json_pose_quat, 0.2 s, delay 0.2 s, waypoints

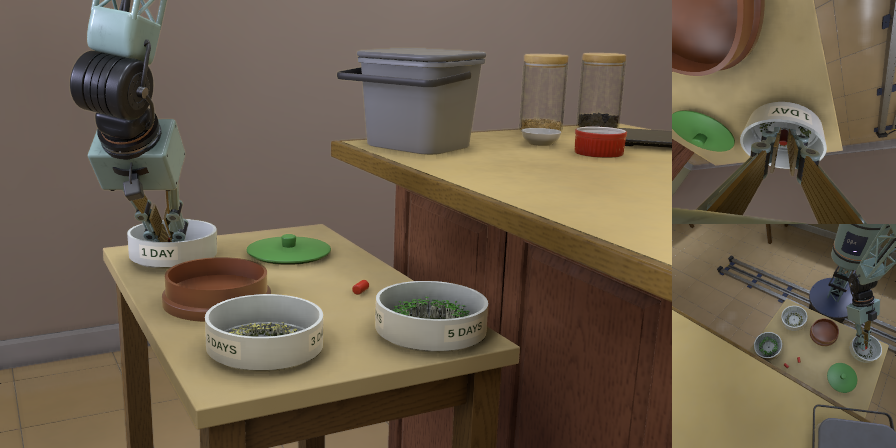R 633 298 44, 31 48 -82, -86 50 -3, 14. Camera 348 -1030 437, 40 88 -27, 91 -41 1
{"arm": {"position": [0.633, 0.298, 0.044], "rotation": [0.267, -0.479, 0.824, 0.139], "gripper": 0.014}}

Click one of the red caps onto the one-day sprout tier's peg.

{"arm": {"position": [0.633, 0.297, 0.040], "rotation": [0.268, -0.479, 0.824, 0.140], "gripper": 0.000}}
